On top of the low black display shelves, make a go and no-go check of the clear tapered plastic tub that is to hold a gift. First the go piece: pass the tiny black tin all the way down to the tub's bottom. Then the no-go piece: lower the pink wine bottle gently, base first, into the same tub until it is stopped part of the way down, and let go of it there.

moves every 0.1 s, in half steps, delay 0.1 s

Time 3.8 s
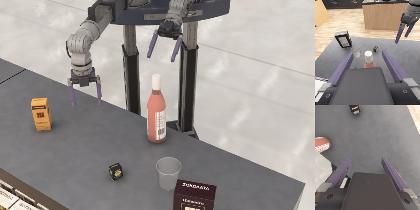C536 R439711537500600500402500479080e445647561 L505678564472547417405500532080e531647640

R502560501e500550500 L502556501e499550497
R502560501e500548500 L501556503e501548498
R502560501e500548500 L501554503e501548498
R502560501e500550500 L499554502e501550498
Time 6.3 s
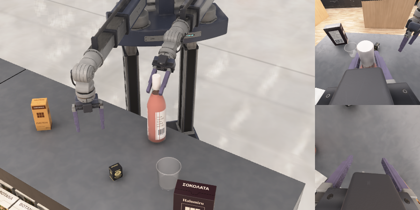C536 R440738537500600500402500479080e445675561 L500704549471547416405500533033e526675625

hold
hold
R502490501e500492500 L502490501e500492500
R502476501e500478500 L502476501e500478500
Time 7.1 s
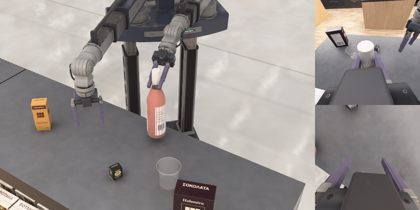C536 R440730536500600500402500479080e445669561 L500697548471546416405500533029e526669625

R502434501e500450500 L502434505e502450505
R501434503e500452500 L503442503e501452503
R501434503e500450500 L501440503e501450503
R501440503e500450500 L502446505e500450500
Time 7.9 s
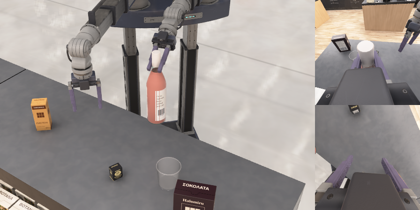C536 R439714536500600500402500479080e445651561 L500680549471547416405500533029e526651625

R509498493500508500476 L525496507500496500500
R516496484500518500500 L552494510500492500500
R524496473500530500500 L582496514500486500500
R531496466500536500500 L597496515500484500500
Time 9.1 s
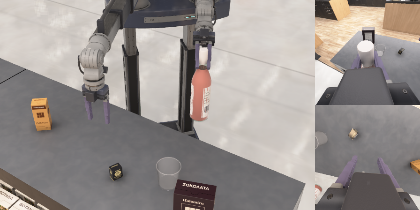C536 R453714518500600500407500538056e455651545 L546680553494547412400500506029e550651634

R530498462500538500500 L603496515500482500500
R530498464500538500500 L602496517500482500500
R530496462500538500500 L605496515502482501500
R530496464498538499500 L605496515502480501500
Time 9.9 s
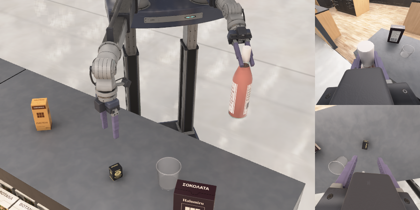C536 R464714503500600500438500579056e465651529 L586680558516547413402500482029e571651637

R506496494498510499500 L527496507
R502496501
hold
R499496502500500500500
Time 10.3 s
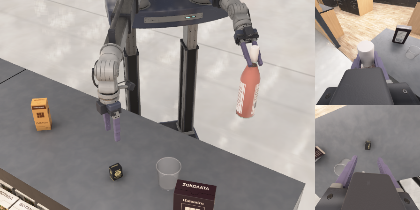C536 R466714501500600500444500583056e467651527 L592680559518547414402500479029e575651638

hold
hold
hold
L496496505
hold
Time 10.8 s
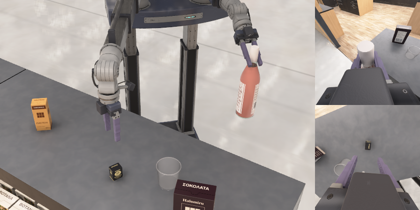C536 R466714501500600500444500583056e467651526 L592680559518547414402500479029e575651638

L496496505
hold
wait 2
R501502504 L500500506
R501512504e500516500 L500512506e499516502
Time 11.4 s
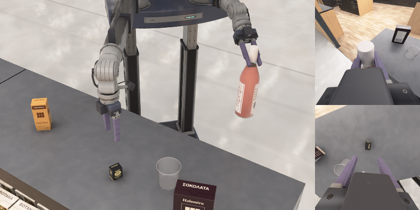C536 R466714501500600500444500583056e467651526 L591680559518547414402500479029e574651638

R501528504e500532500 L501526504502498501500e499532502
R499542502e501542498 L499542504e498542499
R499556502e501548498 L499554504e499548497
R499560502e501550498 L499556504e501550498
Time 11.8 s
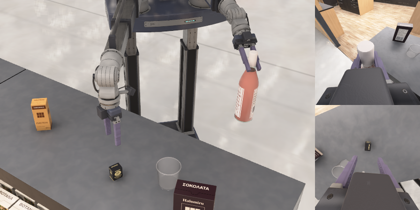C536 R466720501500600500444500583056e467656527 L591687559519547414402500479029e574656638

R499560504e500550500 L501554504e503550499
R499558502e500548500 L501550504e502548501
R499560502e500548500 L500550506e501548503
R499558502e500548500 L498550506e499548502
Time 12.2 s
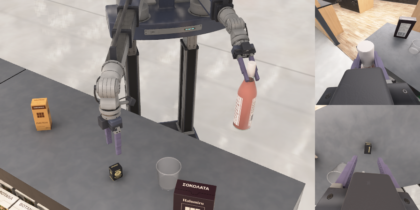C536 R466730501500600500444500583056e467666526 L591698559519548415402500479029e574666637

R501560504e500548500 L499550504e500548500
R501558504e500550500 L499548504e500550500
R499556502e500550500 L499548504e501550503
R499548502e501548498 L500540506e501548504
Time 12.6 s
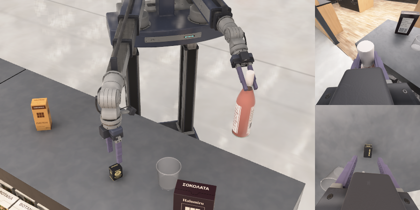C536 R466740501500600500444500583056e467676527 L591708559519548414402500479029e574676637

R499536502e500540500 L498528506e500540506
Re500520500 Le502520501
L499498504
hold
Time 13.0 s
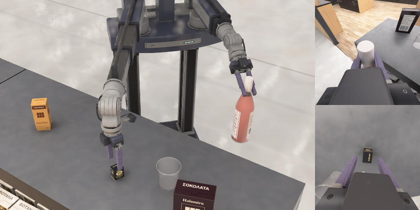C536 R466747501500600500444500583056e467684526 L591713559519547414402500479029e574684638

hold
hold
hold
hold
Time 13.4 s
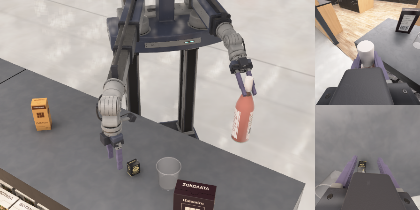C536 R466746501500600500444500583056e467683526 L591713559519547414402500479029e574683638

hold
R525498513
R553498523500502500500
R584498534
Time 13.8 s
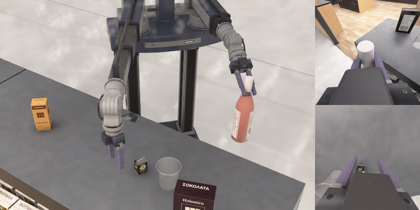C536 R469746502500600500444500583056e468683527 L591713559519547414402500479029e574683638

R596498536500502500500
R586498532500502500500
R558498522
R529498514
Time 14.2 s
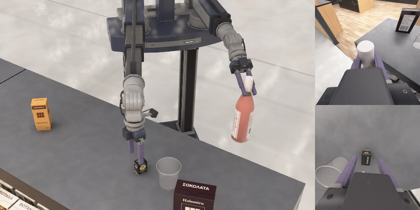C536 R484746507500600500445500583056e483683533 L591713559519547414402500479029e574683638

hold
hold
hold
L499496504
R499508502e498512499 L499506504e501512503
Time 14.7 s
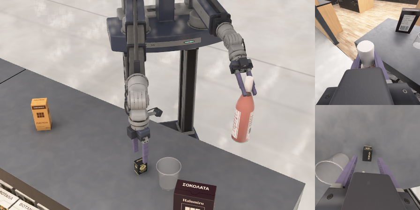C536 R488746509500600500445500584056e486683534 L591713559519547414402500479029e574683638

R499524502e498528499 L499522504e501528503
R499540502e498542499 L499538504e501542503
R499544502e498546499 L501540504e501546503
R499534502e498538499 L501530504e501538503
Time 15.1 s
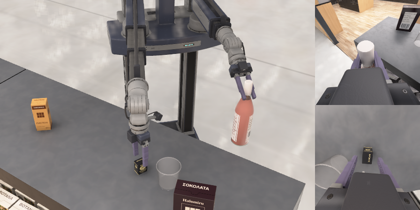C536 R488752509500600500445500584056e486688534 L591719559519547414402500479029e574688638

Re498520499 L498512506e502520501
L498500506e500506500
Le501500498
hold
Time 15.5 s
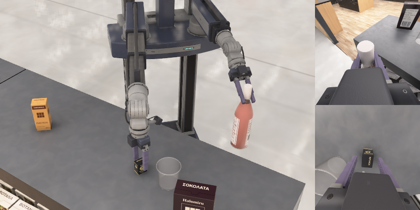C536 R488755509500600500445500584056e486692534 L591722559519547414402500479029e574692638

R499498502
hold
R499498502500500500460
R499498502500500500460
R499498502500500500460
R499498504500500500460
R499498504500500500460
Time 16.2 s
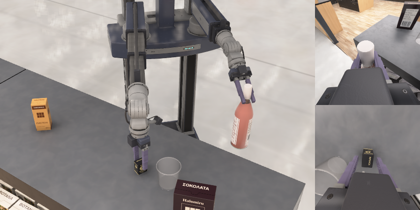C536 R488755509500600500445500584050e486692534 L591722559519547414402500479029e574692638

R499498502500500500463
R499498502
hold
hold
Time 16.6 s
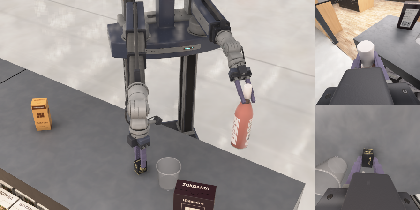C536 R488755509500600500445500584029e486692534 L591722559519547414402500479029e574692638

hold
R499494502 L499492504
R499484502e497486501 L499480504e501486503
R499466502e497470501 L499464504e501470503
R499448502e497456501 L499446504e501456504
R499436504e499450502 L499434504e500450506
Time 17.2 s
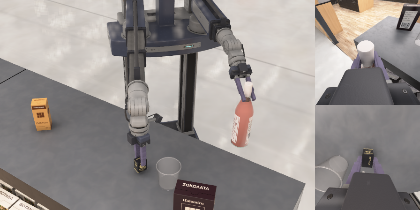C536 R488751509500600500445500584029e486690534 L591718559519547414402500479029e574690638

R499432504e499450502 L499430504e499450508
R499434502e499450502 L499434504e500450506
R499436502e500452500 L499440504e501452504
R499434502e499452502 L501440504e501452503
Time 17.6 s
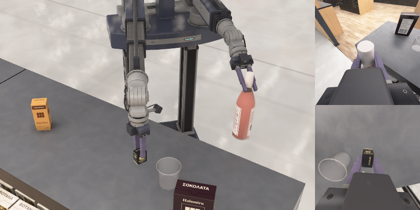C536 R488741509500600500445500584029e486679534 L591707559519545413402500479029e574679638

R501436504e499452502 L501442504e501452503
R501444503e499450502 L498448506e502450501
R499458502e499462502 L498464506e501462496
R499480502e498484499 L499482504502500501500e501484496
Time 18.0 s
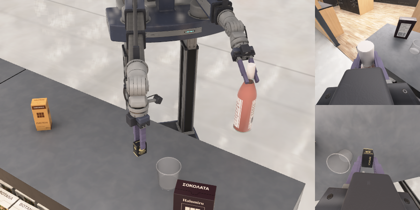C536 R488732509500600500445500584029e486669534 L591699559519546413402500479029e574669638

Re497500501 Le503500499
hold
hold
hold
R518498491498494499500
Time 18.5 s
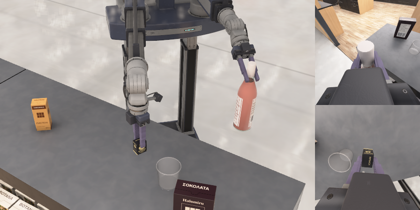C536 R488730509500600500445500584029e486667534 L591697559519547414402500479029e574667638

R540498478498486499500
R565498466500478500500
R578498458500474500500
R584498453500472500500
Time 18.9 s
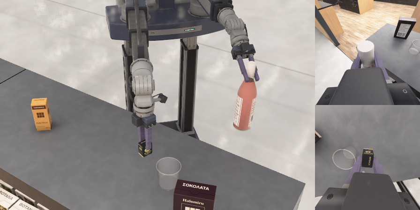C536 R495730505500600500439500579029e492667530 L591697559519547414402500479029e574667638

R582498454499472497500
R566498464499476497500
R545498475498484499500
R521498488498492499500
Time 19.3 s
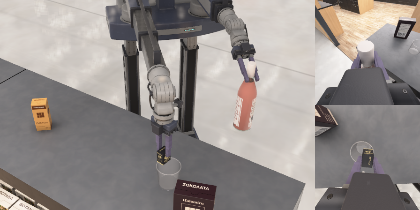C536 R510730496500600500425500566029e505667521 L591697559519547414402500479029e574667638

R507498498 L498494506
hold
R499498504500500500500
hold
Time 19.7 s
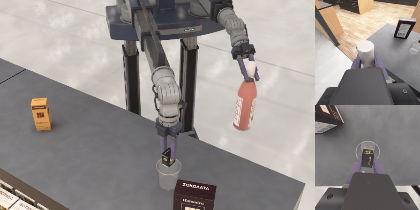C536 R513730494501600499423501564029e508667519 L591697559519547414402500479029e574667638

R499502504 L499500504
R499512504e501516498 L499512504e501516503
R499530504e501532498 L499528504e501532503
R499546502e501544498 L498544506e502544501
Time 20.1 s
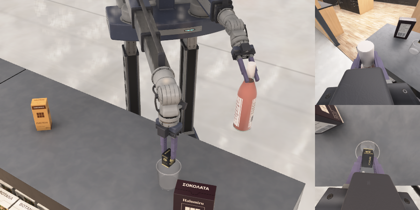C536 R513731494500600499423501564029e508668519 L591698559519547414402500479029e574668638

R499556502e501550498 L499554504e501550498
R499558502e501550498 L499556504e501550498
R499558504e501548498 L499554504e501548498
R499560504e501550498 L498552506e502550501
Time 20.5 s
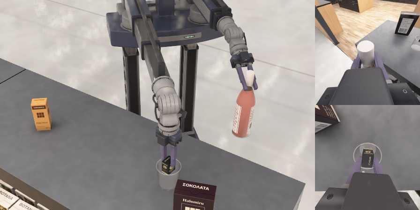C536 R513741494500600499423501564029e508678519 L591708559519548414402500479029e574678637

R499558502e501550498 L498550506e501550503
R499554502e501548498 L498546506e501548503
R499546502e501550498 L499536504e500550506
R499528504e500532500 L499520504498500499500e501532503
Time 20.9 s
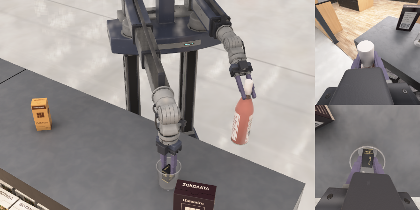C536 R513751494500600499423501564029e508688519 L591718559519548414402500479029e574688637

hold
hold
hold
hold
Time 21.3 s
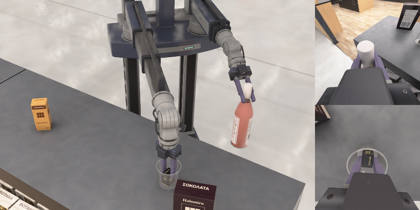C536 R513754494500600499423501564029e508691519 L591721559519547414402500479029e574691638

R499498502500500500510
R499498502500500500505
hold
hold
hold
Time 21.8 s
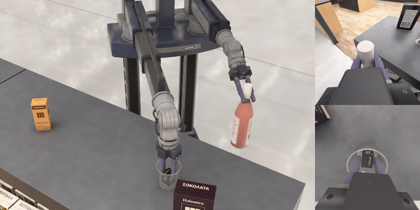C536 R513754494500600500423500564034e508691519 L591721559519547414402500479029e574691638

hold
R499496502
R499488502e500492500 L501488504e501492503
R499476502e500480500 L501474504e501480503
R499460504e500464500 L498460506e501464503
R499450504e500456500 L498448506e499456504
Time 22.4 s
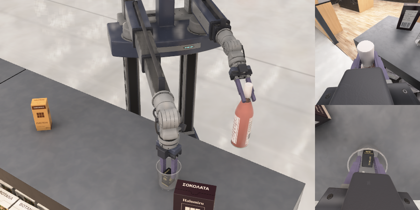C536 R513753494500600500423500564034e508690519 L591720559519547414402500479029e574690638

R499438504e500452500 L498436506e498452506
R499432502e500450500 L499430504e500450506
R499432502e500450500 L499432504e500450506
R499434502e500450500 L499438504e499450502
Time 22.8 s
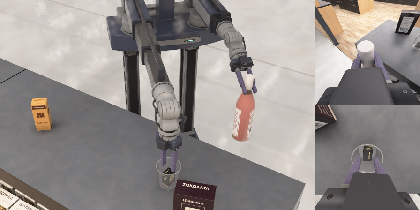C536 R513743494500600500423501564034e508680519 L591709559519546413402500479029e574680638

R499432502e500450500 L499440504e499450502
R499434504e500452500 L499442504e499452502
R499434504e500450500 L499438504e501450503
R499434504e500452500 L499438504e501452503
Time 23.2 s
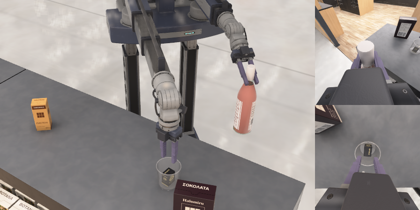C536 R513733494500600500423501564034e508670519 L591699559519545413402500479029e574670638

R499434502e500450500 L498438506e501450503
R499434502e500452500 L498442506e499452502
R499434502e500450500 L498440506e499450502
R499436504e500452500 L499442504e502452501
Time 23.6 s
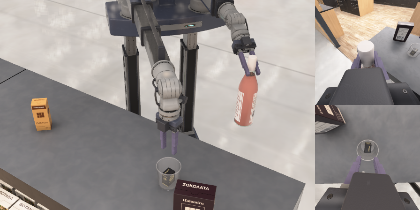C536 R513723494500600500423501564034e508660519 L591689559519545413402500479029e574660638

R499446504e500450500 L499450504e501450498
R499460504e500464500 L499464504e502464494
R499480502
hold
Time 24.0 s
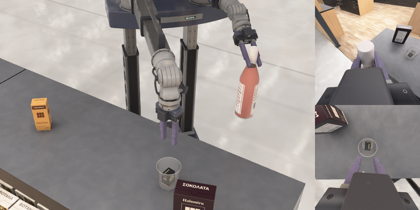C536 R513714494500600500423501564034e508651519 L591681559519547414402500479029e574651638

R499498502
hold
hold
R492496510 L482494492500504500500
R483496517500498500500 L463494472500506500500
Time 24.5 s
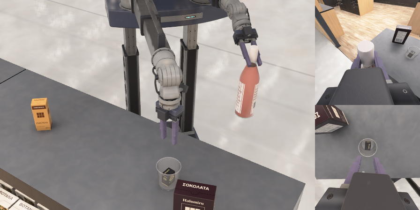C536 R513714494500600500423500564034e508651519 L591680559519547414402500479029e574651638

R472496524500496500500 L438494448500508500500
R464496530500494500500 L421496434502512501500
R461496533500494500500 L411496427501514503500
R460498535500494500500 L411496427501514503500
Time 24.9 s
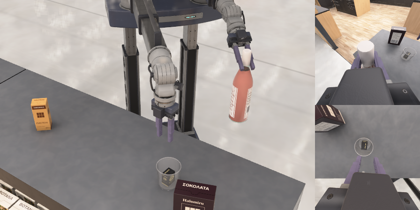C536 R509714497500600500421500562034e504651523 L581680550514547413401500484029e569651629

R460498535500494500500 L413494429500514500500
R460498535500494500500 L413496429501514498500
R462496535 L411496427500514500500
R462496535500496500500 L411496427502512501500
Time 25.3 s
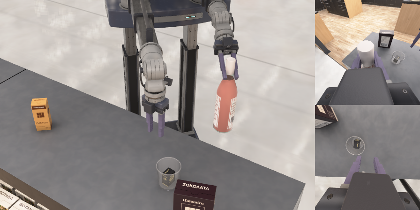C536 R501714504500600500419500559034e497651529 L564680534506547412400500493029e560651615

R460496535500494500500 L413496427502512501500
R463496534500494500500 L414496430500514500500
R463498534499494502500 L414494430500514500500
R462496535499494502500 L413494429500514500500
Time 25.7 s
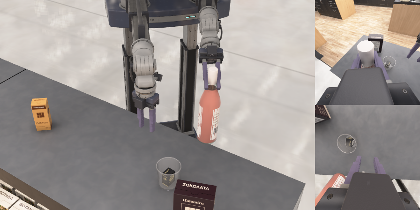C536 R494714510501600500417500556034e490651535 L547680519498547412400500502029e550651599

R462496535500494500500 L414496430500512500500
R462496535500496500500 L414496430502514501500
R463498534500496500500 L414496430500514500500
R463498534500494500500 L416496430500514500500
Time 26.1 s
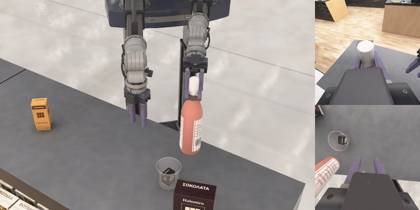C536 R486714516500600500415500553034e484651541 L530680503490547412401499510029e539651584

R469496529 L428494441501510498500
R476496526500496500500 L444494455502508501500
R483496519 L463494472502506501500
R491496514 L477494486
